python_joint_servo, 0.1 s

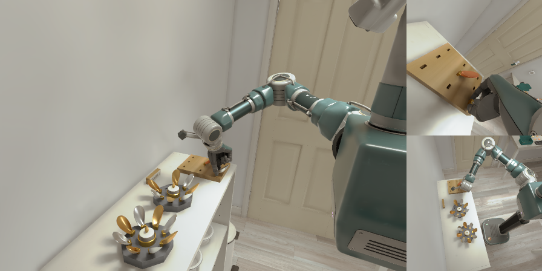R joints 104 50 -120 111 78 -104 143, 456 -278 35, -16 -1 -99, 6 -100 0, 2, tips 15 34 124, 16 59 125, 6 44 72, -10 40 64, -21 39 57. Torso joints 847. Camera 192 500 490, 37 -86 -36, -91 -41 6
arm.servo_j([1.822, 0.867, -2.097, 1.932, 1.355, -1.818, 2.492])
arm.gripper.move(0.002)
arm.move_thumb(0.015, 0.034, 0.124)
arm.move_index(0.016, 0.059, 0.125)
arm.move_middle(0.006, 0.044, 0.072)
arm.move_ring(-0.010, 0.040, 0.064)
arm.move_little(-0.021, 0.039, 0.057)
torso.move(0.847)

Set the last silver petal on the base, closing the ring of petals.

arm.servo_j([1.882, 0.870, -2.106, 1.943, 1.393, -1.838, 2.477])
arm.gripper.move(0.000)
arm.move_thumb(0.017, 0.047, 0.120)
arm.move_index(0.018, 0.049, 0.121)
arm.move_middle(0.006, 0.044, 0.069)
arm.move_ring(-0.010, 0.040, 0.061)
arm.move_little(-0.020, 0.039, 0.054)
torso.move(0.846)
